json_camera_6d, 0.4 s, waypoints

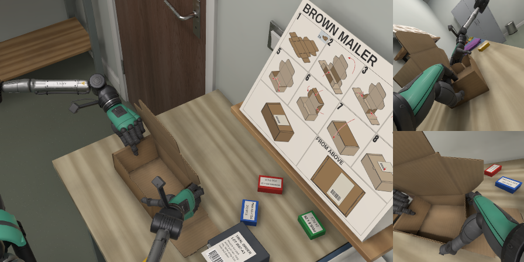R -79 175 1500, -48 -3 88, 84 -28 45, 96, tips 25 -25 115, 21 126 110, 4 127 111, -12 122 113, -28 118 91. L -190 56 1607, 32 88 36, -51 -16 84, 7, tips 15 -33 123, 15 -66 126, 6 -43 71, -10 -40 64, -21 -40 57. Base. Camera 2083, -1 -67 -74
{"right": {"position": [-0.079, 0.175, 1.500], "rotation": [-0.234, -0.959, -0.162, 0.845, -0.283, 0.454], "gripper": 0.096, "thumb": [0.025, -0.025, 0.115], "index": [0.021, 0.126, 0.110], "middle": [0.004, 0.127, 0.111], "ring": [-0.012, 0.122, 0.113], "little": [-0.028, 0.118, 0.091]}, "left": {"position": [-0.190, 0.056, 1.607], "rotation": [-0.796, 0.454, -0.400, -0.514, -0.156, 0.844], "gripper": 0.007, "thumb": [0.015, -0.033, 0.123], "index": [0.015, -0.066, 0.126], "middle": [0.006, -0.043, 0.071], "ring": [-0.010, -0.040, 0.064], "little": [-0.021, -0.040, 0.057]}, "base": [0.000, 0.000, 0.000]}

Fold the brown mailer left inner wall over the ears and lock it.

{"right": {"position": [-0.077, 0.179, 1.507], "rotation": [-0.241, -0.957, -0.161, 0.843, -0.288, 0.454], "gripper": 0.096, "thumb": [0.015, -0.027, 0.113], "index": [0.021, 0.123, 0.112], "middle": [0.004, 0.124, 0.112], "ring": [-0.012, 0.122, 0.112], "little": [-0.028, 0.117, 0.092]}, "left": {"position": [-0.189, 0.065, 1.617], "rotation": [-0.796, 0.451, -0.404, -0.514, -0.152, 0.844], "gripper": 0.000, "thumb": [0.017, -0.044, 0.120], "index": [0.018, -0.050, 0.121], "middle": [0.006, -0.044, 0.069], "ring": [-0.010, -0.041, 0.061], "little": [-0.021, -0.040, 0.056]}, "base": [0.000, 0.000, 0.000]}
